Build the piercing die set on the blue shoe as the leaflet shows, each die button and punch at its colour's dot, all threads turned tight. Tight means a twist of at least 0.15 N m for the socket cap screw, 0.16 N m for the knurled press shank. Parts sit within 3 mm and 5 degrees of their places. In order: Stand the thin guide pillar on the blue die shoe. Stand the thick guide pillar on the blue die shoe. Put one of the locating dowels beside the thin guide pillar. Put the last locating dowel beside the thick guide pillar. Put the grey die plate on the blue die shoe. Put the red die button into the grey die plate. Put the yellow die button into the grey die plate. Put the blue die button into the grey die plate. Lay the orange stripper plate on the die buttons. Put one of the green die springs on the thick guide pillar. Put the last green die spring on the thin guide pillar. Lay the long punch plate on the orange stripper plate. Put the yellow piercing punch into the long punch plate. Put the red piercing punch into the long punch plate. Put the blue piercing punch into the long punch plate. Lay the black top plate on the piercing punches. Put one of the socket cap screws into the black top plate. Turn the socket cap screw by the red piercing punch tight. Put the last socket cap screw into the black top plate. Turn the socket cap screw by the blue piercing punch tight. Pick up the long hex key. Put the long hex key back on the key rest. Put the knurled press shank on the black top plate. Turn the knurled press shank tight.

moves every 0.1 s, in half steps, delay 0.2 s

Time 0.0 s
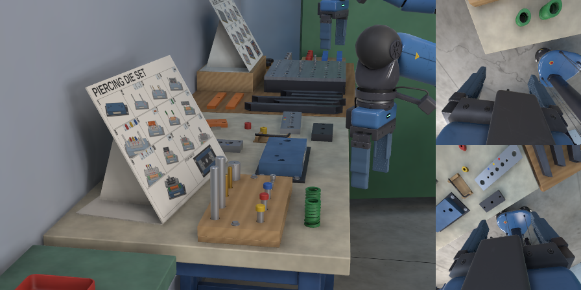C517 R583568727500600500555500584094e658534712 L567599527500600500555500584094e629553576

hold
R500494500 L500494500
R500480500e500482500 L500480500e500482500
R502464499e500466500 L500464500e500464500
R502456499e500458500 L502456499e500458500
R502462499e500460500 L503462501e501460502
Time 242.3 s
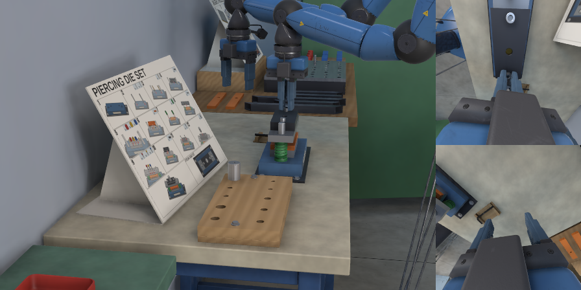C517 R514593702500600500425500566070e593543695 L543597655500600501410500543011e606548607

L497500499500618500500
L498500501500618500500
L498500501500618500500
L497500502500616500500
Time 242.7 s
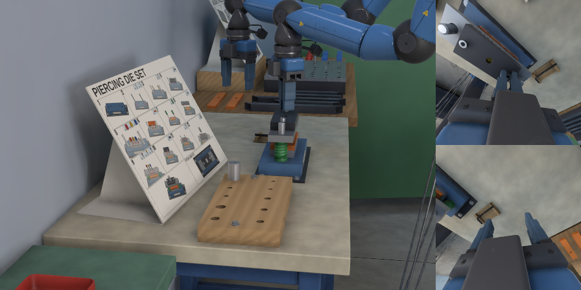C517 R514593702500600500425500566070e593543695 L543597654501600500478500598011e606548607

L497500502500616500500
L497500502501618502500
L497500502501618502500
L497500502500618500500
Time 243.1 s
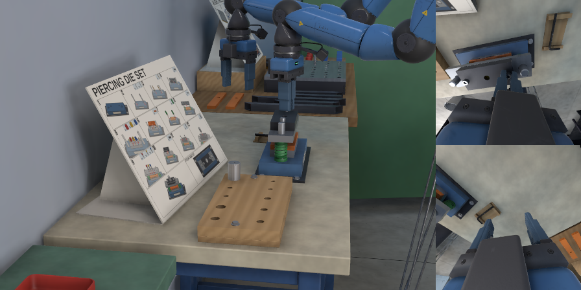C517 R514593702500600500425500566070e593543695 L543597654501600499562500578011e606548607

L498500504500618500500
L498500504501618502500
L498500504503618501500
L499500503502618499500
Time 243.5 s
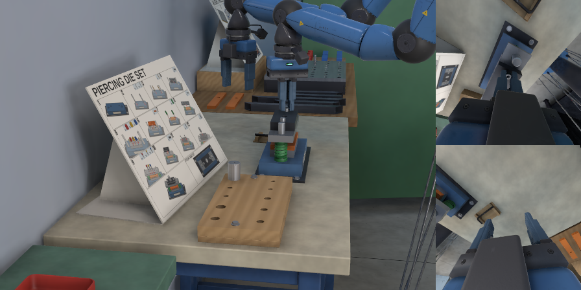C517 R514593702500600500425500566070e593543695 L543597654500600499600500500011e606548607

L499500503500618500500
L499500503500618500500
L500498504500616500500
L500498504503616501500
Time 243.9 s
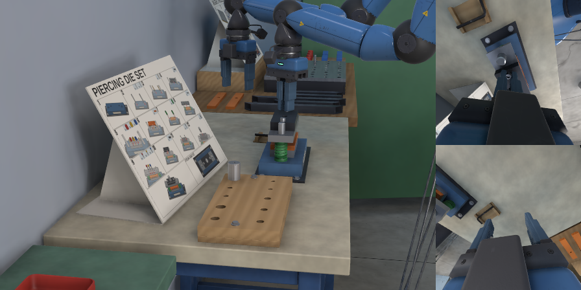C517 R514593702500600500425500566070e593543695 L543598654500600499562500422011e606548607

L501498502502618499500
L501498502500610500500
L501498502500568500500
L501498502500524500500
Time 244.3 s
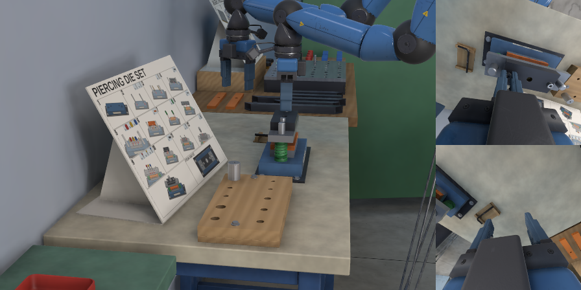C517 R514593702500600500425500566070e593543695 L543598654500600500479500402011e607549607

hold
hold
L501498502500500500510
L501498502500500500507
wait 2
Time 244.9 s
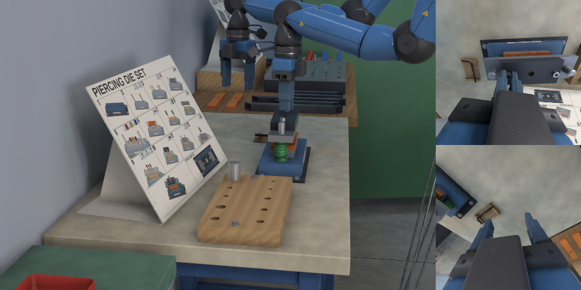C517 R514593702500600500425500566070e593543695 L543598655500600500460500408011e607549607

hold
hold
L499500498500492500500
L499500498500452500500
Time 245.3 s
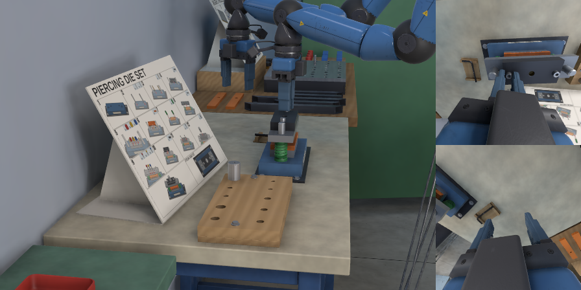C517 R514593702500600500425500566070e593543695 L543597655500600500460500408018e606548607

L502500499500408500500
L502500499501390502500
L500500500501386502500
L500500500500386500500
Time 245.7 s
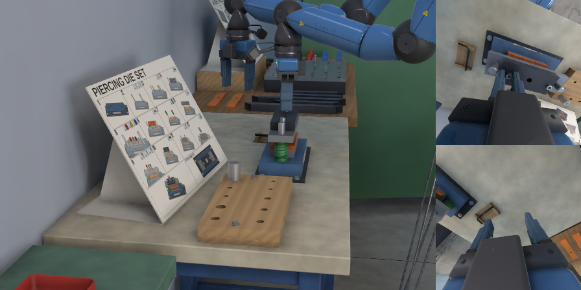C517 R514593702500600500425500566070e593543695 L543597655499600500506500400018e606548607

L502500499500386500500
L502498499500386500500
L500498500500386500500
L500500500500384500500
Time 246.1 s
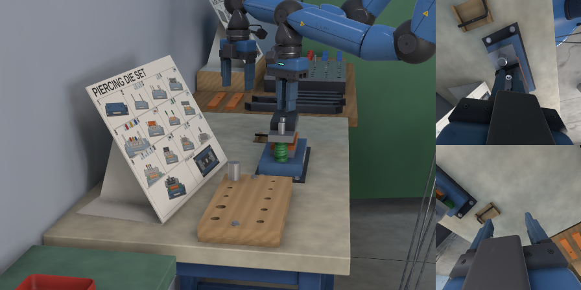C517 R514593702500600500425500566070e593543695 L543597655499600499586500449018e607549607

L500500500500386500500
L500500500500386500500
L500498500500386500500
L502498499500386500500
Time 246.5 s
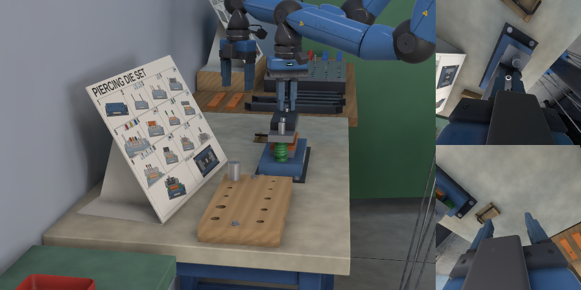C517 R514593702500600500425500566070e593543695 L543597655500600499597501522018e606548607

L502500499500384500500
L500500500502386499500
L500500500502386499500
L500500500500386500500
